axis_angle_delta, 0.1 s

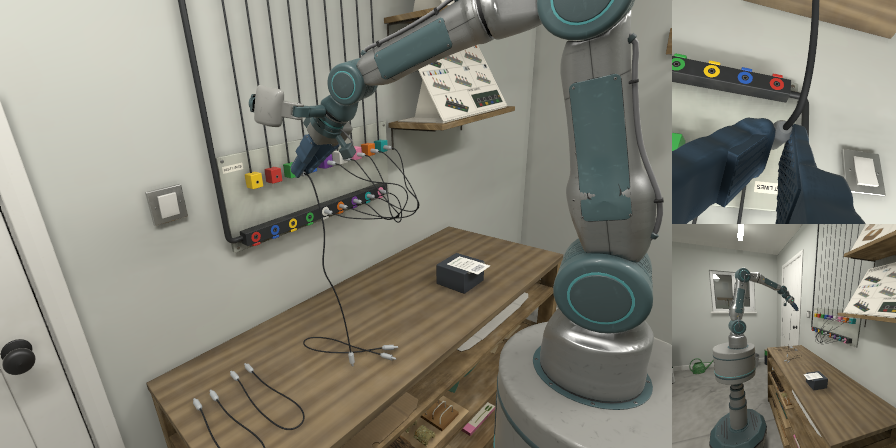R 628 83 513, 69 6 -72, 6 99 13, 8. Base. Camera -81 679 716, 67 -66 -35, -72 -69 -9

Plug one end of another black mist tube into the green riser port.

position: 0.0 -0.7 4.3; rotation: -0.81 -0.47 -0.35 0.1; gripper: 0.0
